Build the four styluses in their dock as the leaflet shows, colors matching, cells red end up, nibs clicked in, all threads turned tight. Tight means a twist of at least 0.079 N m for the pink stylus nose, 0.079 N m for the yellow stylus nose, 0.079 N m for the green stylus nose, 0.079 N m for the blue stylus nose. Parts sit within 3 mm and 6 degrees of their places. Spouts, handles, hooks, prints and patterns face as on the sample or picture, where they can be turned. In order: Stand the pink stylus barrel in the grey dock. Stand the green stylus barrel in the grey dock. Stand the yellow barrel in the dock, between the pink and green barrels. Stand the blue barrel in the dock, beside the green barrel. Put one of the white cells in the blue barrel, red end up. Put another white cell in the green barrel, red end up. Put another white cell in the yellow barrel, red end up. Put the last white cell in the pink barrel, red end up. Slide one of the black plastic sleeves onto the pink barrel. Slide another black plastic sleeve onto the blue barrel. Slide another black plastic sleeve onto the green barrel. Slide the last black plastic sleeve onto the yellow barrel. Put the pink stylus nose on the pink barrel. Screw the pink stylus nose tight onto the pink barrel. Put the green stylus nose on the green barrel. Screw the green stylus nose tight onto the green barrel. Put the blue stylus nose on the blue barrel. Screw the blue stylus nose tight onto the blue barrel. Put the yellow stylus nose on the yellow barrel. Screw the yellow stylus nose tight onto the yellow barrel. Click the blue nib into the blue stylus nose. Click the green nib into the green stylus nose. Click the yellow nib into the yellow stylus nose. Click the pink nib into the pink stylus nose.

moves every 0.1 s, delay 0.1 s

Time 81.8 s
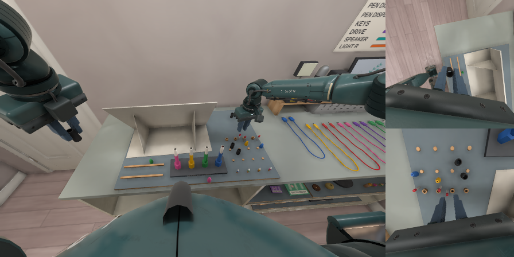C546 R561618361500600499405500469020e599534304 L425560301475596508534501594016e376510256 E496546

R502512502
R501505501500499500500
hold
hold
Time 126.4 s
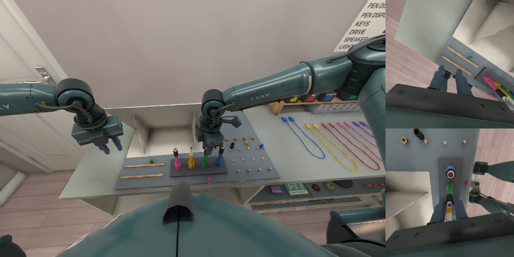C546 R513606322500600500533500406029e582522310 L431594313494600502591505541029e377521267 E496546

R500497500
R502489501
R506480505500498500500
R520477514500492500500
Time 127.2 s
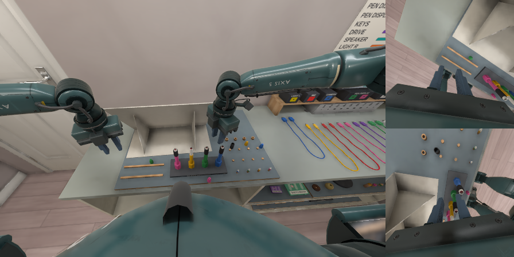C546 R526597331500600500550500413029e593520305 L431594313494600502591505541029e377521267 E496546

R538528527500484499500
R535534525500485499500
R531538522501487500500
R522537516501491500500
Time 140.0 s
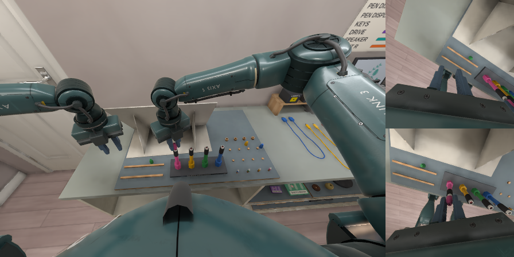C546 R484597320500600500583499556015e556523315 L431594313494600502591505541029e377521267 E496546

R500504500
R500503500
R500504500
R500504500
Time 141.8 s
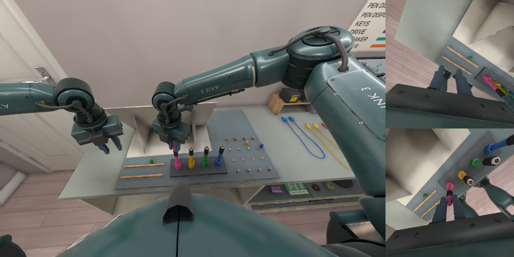C546 R483599320500600501580500439016e554519314 L431594313494600502591505541029e377521267 E496546

R501502500500556500500
R500502500500556500500e495491497
R500502500500556500500
R500502500500557500500
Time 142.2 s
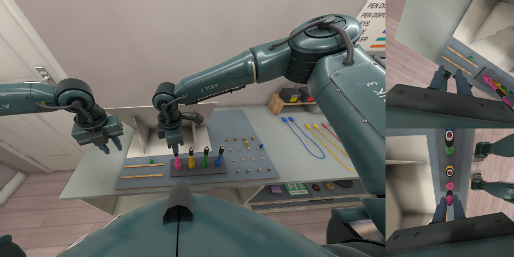C546 R483599320500600501509501400016e552515313 L431594313494600502591505541029e377521267 E496546

R501501500500557500500e493487495
R501501500500557500500
R500501500500556500500
R500501500500555500500
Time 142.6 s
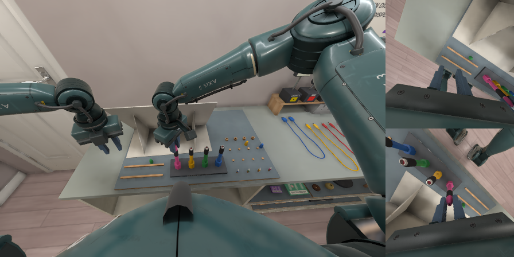C546 R483599320500600501440500420016e550511311 L431593313494600502591505541029e377520267 E496546

R500501500499556500500
R500501500500556500500
R500501500500556500500e488486492
R500501500500556500500
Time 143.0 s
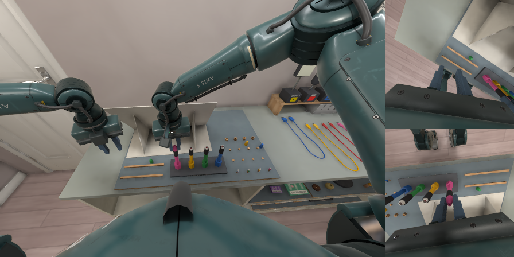C546 R483599320500600501400500500016e546504308 L431593313494600502591505541029e377520267 E496546

R500501500500555500500
R500501500500555500500
R500501500500556500500
R500501500500553500510
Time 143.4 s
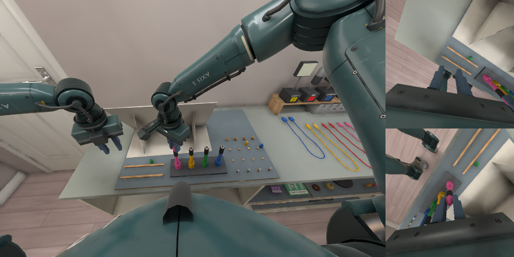C546 R483599320500600501425500566016e542500305 L431593313494600502591505541029e377520267 E496546

R500501501500536500507
R500500501500516500500
R500500500500485500500
R500500499500458500500
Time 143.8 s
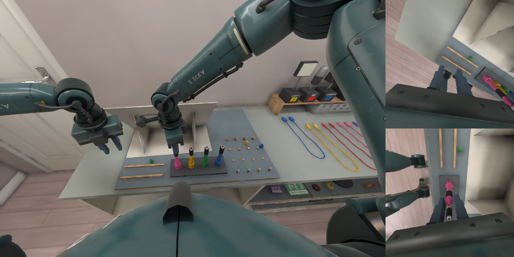C546 R483600320500600500470500595023e539497302 L431594313494600502591505541029e377520267 E496546

R500500500500446500500
R500500500500445500500
R500500500500444500500
R500500500500444500500
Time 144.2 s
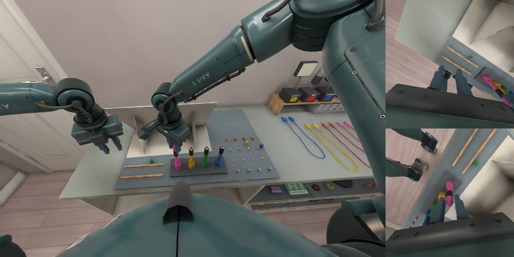C546 R483599320500600500415500553023e544502306 L431593313494600502591505541029e377520267 E496546

R500500500500445500500
R500500500500444500500e507511506
R500500500500444500500
R500500500500445500500
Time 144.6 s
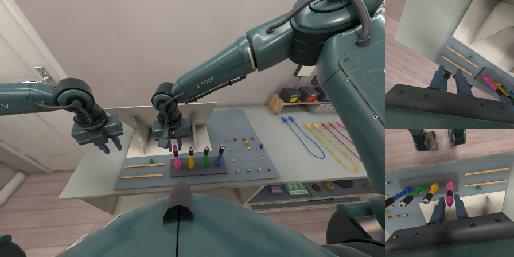C546 R483599320500600500404500473023e548507309 L431593313494600502591505541029e377520267 E496546

R500500500500444500500
R500500500500444500500
R500500500500445500500
R500500500500445500500e504508503
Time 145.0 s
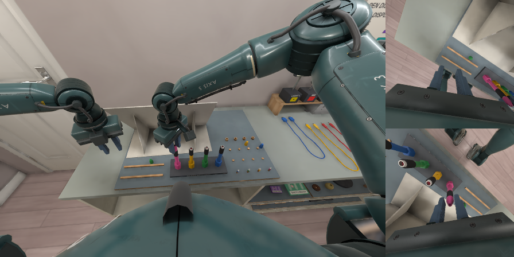C546 R483599320500600501455501411023e551513312 L431594313494600502591505541029e377521267 E496546

R500500500500445500500
R500500500500444500500
R500500500500444500500
R500500500499444500500e502508502
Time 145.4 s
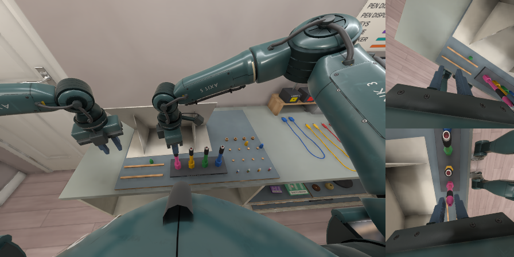C546 R483600320500600501545501411023e554518314 L431594313494600502591505541029e377521267 E496546

R500500499500444500500
R500500500500444500500
R500500500500444500500
R500501500500444500500e501505501
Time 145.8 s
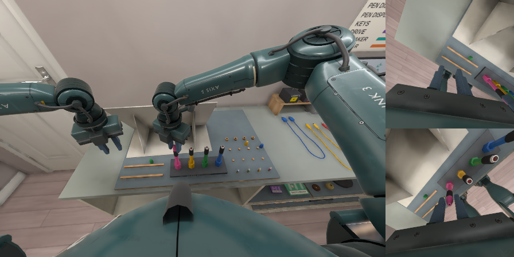C546 R483599320500600501593500463023e555521314 L431593313494600502591505541029e377520267 E496546

R500500500500445500500
R499500500500445500500
R500500500500445500500
R500500500500447500497
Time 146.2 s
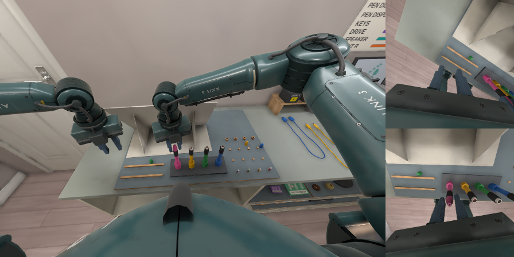C546 R483599320500600500590500544023e556523315 L431593313494600502591505541029e377520267 E496546

R500500500500462500500
R500500500500481500497
R500500500500493500500
R500500500500498500497
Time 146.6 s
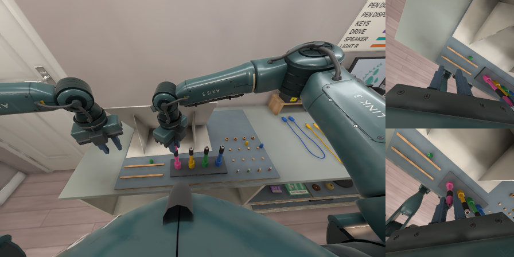C546 R483599320500600500553500585017e556526315 L431593313494600502591505541029e377520267 E496546

hold
hold
R500500500500523500500e498494499
R500500500500546499500
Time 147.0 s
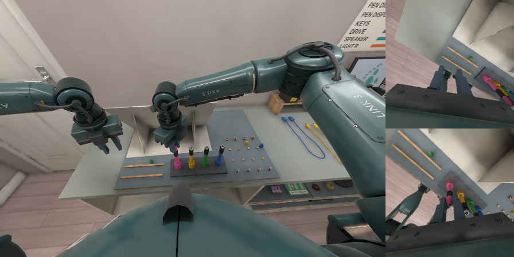C546 R483599320500600500554500584016e556526315 L431593313494600502591505541029e377520267 E496546

R500500500500555499500
R500500500500556500500
R500500500500556500500
R500500500500555500500e497490498
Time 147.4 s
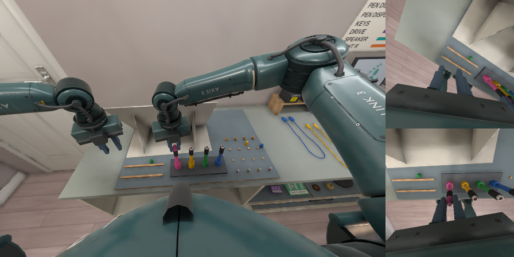C546 R483599320500600500598500518016e555523315 L431593313494600502591505541029e377520267 E496546

R500500500501556500500
R500500500501556500500
R500500500500556500500
R500500500500556500500
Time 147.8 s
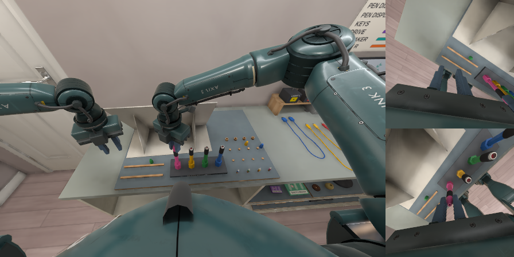C546 R483599320500600501580500439016e554520314 L431593313494600502591505541029e377520267 E496546

R500500500500555500500
R500501500500555500500e496490497
R500501500500556500500
R500501500500556500500
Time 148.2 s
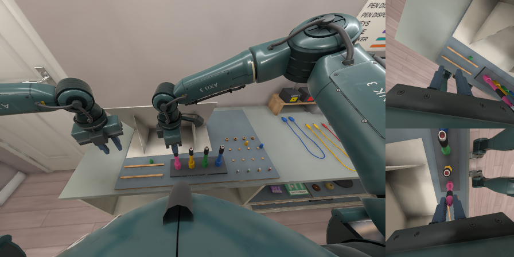C546 R483599320500600500509500400016e553517313 L431593313494600502591505541029e377521267 E496546

R500501500500556500500
R500501500500556500500
R500501500500555500500e493487495
R500501500500556500500
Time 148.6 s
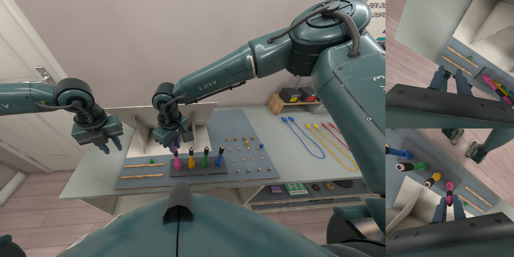C546 R483600320500600500433500426016e551513312 L431593313494600502591505541029e377521267 E496546

R500501500500556500500
R500501500500556500500
R500501501500555499500
R500501501500556499500
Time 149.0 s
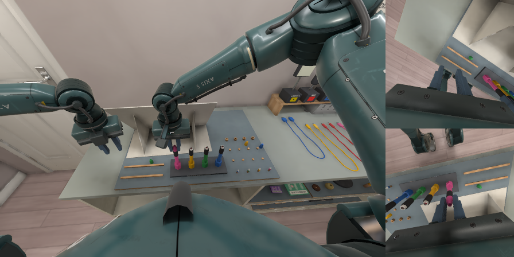C546 R483600320500600500400500500016e548507309 L431594313494600502591505541029e377521267 E496546

R500501500500556500500
R500501500500555500500e488485489
R500501500500555500500
R500501501500553500507
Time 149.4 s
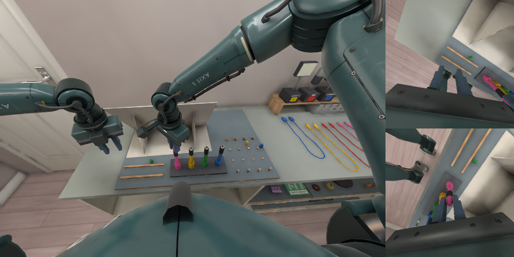C546 R483599320500600500432500574016e543501306 L431593313494600502591505541029e377520267 E496546

R500501501500538500500
hold
R500500500500484500500
R500499499500458500500
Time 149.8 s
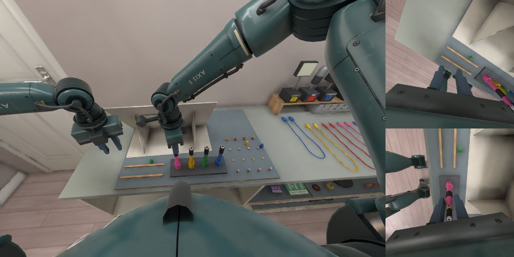C546 R483600320500600500467500594023e539497302 L431593313494600502591505541029e377520267 E496546

R500500499500446500500
R500500500500444500500
R500500500500445500500
R500500500500444500500
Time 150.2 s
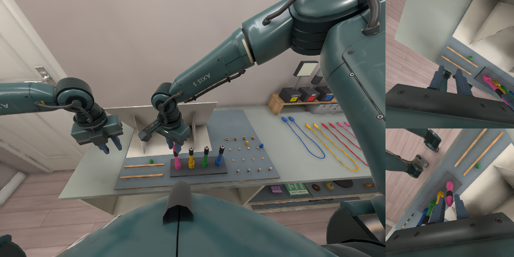C546 R483600320500600500410500544023e544502306 L431593313494600502591505541029e377520267 E496546

R500500500500444500500
R500500500500445500500
R500500500500445500500e507510505
R500500500500444500500
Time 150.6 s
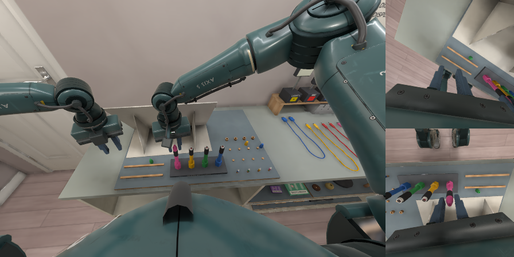C546 R483600320500600500407500464023e549509310 L431593313494600502591505541029e377520267 E496546

R500500500500443500500
R500500500500445500500
R500500500500445500500e505510504
R500500500500445500500
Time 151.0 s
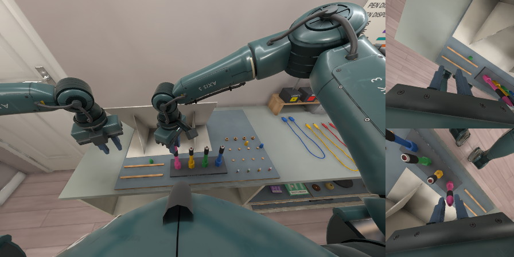C546 R483600320500600501474501403023e552515312 L431593313494600502591505541029e377520267 E496546

R500500500500444500500
R500500500499444500500e504507502
R500500500499444500500
R500500500500445500500
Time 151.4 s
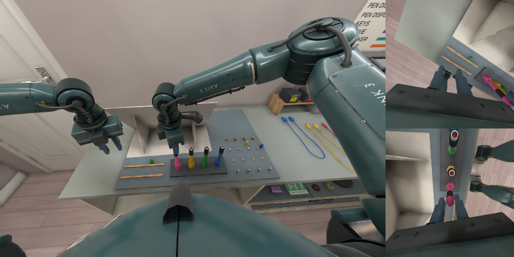C546 R483600320500600500545500411023e553518313 L431593313494600502591505541029e377520267 E496546

R500500500500444500500
R500500500500444500500
R500500500500444500500e502505501
R500500499500444500500
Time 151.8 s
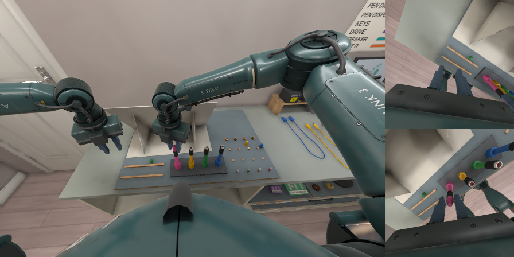C546 R483600320500600500596500473023e555522315 L431593313494600502591505541029e377520267 E496546

R500500500500445500500
R500500500500445500500
R500500500500444500500e501504501
R500500500500447500497
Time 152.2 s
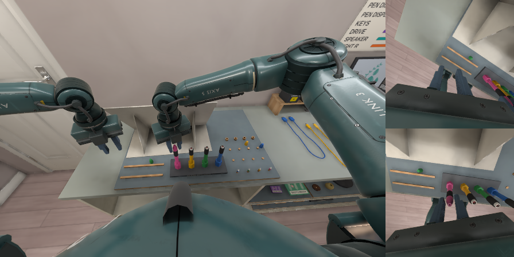C546 R483599320500600501579500561023e556525315 L431593313494600502591505541029e377520267 E496546

R500500500500462500500
R500500500500480500500
R500500500500493500497
hold
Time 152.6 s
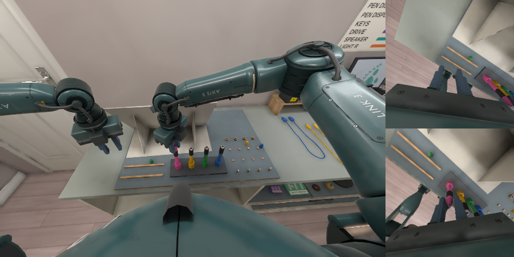C546 R483600320500600501551500586017e556526315 L431593313494600502591505541029e377520267 E496546

R500500500500500500497
hold
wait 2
R500500500500523500500
R500500500500546500500
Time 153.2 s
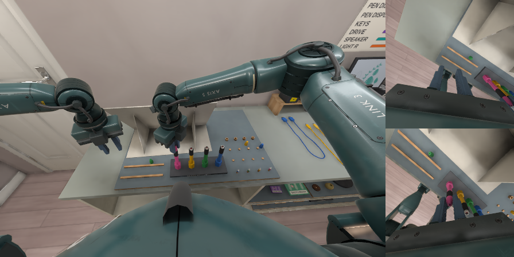C546 R483600320500600501562500579016e556526315 L431593313494600502591505541029e377520267 E496546

R500500500500555500500e497494499
R500500500500556500500
R500500500500556500500
R500500500500557500500e497491498
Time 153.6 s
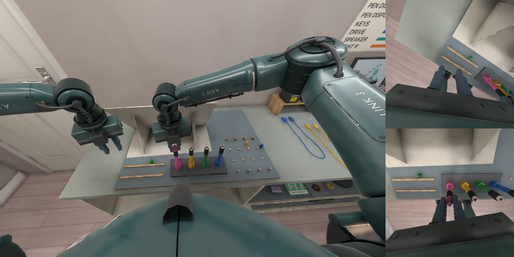C546 R483600320500600501600500508016e555523315 L431594313494600502591505541029e377520267 E496546

R500500500500556500500
R500500500500555500500
R500500500500556500500
R500500500500556500500
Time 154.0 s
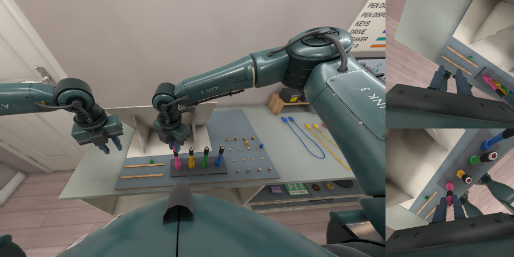C546 R483600320500600500573500432016e554520314 L431593313494600502591505541029e377520267 E496546

R500500500500556500500e496489497
R500500500500555500500
R500500500500556500500
R500500500500556500500
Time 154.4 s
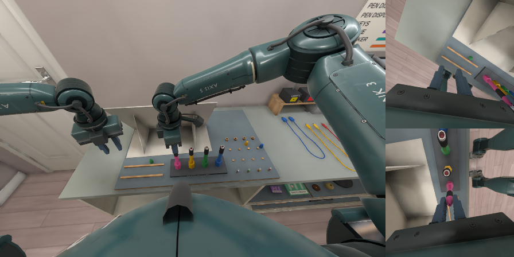C546 R483600320500600500510500400016e553517313 L431593313494600502591505541029e377520267 E496546

R500500500500556500500
R500501500500556500500
R500501500500556500500e493487495
R500501500500555500500
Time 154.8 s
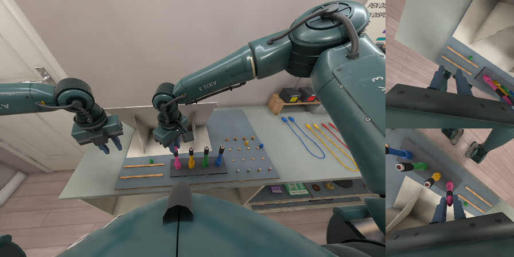C546 R483600320500600500433500426016e551513312 L431593313494600502591505541029e377520267 E496546

R500500500500556499500
R500501500500556499500
R500501501500556500500
R501501501500555500500
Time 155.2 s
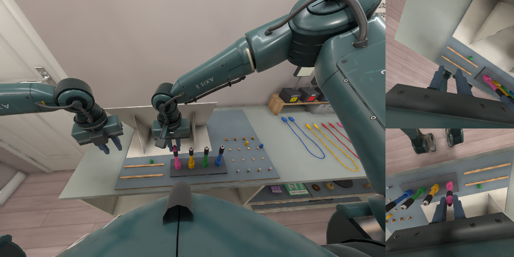C546 R483600320500600500400500500016e548508310 L431594313494600502591505541029e377521267 E496546

R500501500500555500500
R500501500500555499500
R500501500500556499500
R500501500500553500507
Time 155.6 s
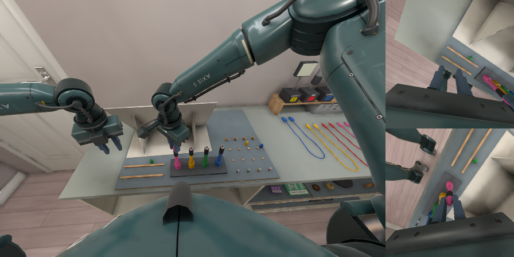C546 R483600320500600500433500574016e544503307 L431594313494600502591505541029e377521267 E496546

R500501500501537500500
hold
R500499500500484500500
R500499500499458500500
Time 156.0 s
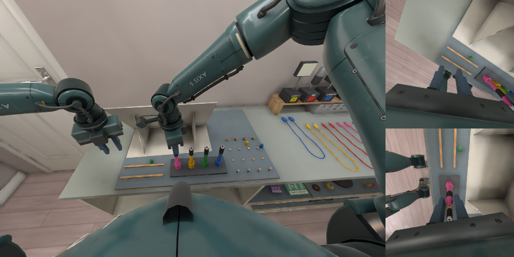C546 R483600320500600501467499594023e540499303 L431594313494600502591505541029e377521267 E496546

R500500500500446500500
R500500500500444500500
R500500500500445500500e509512507
R500500501500445500500
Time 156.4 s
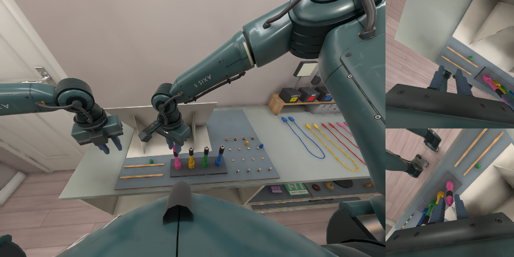C546 R483600320500600500406500534023e546505308 L431593313494600502591505541029e377520267 E496546

R500500500500444500500
R500500500500444500500
R500500500500444500500
R500500500500445500500
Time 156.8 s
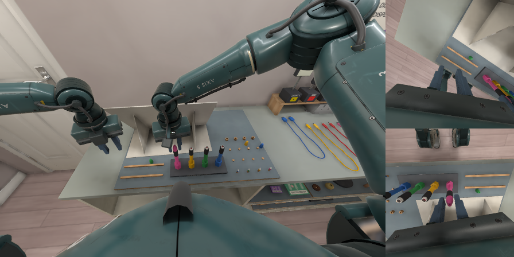C546 R483600320500600501407500463023e549509310 L431593313494600502591505541029e377520267 E496546

R500500500500445500500e505509504
R500500500500444500500
R500500500500444500500
R500501499499445500500
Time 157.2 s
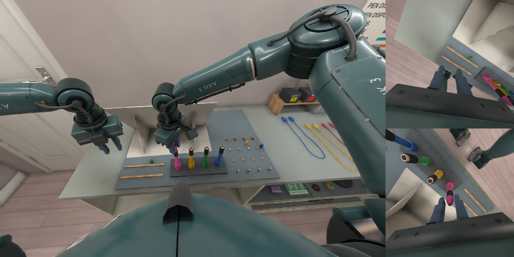C546 R483600320500600501465501406023e551514312 L431593313494600502591505541029e377520267 E496546

R500500500499445500500e504507502
R500500500500444500500
R500499500500445500500
R500500500500445500500
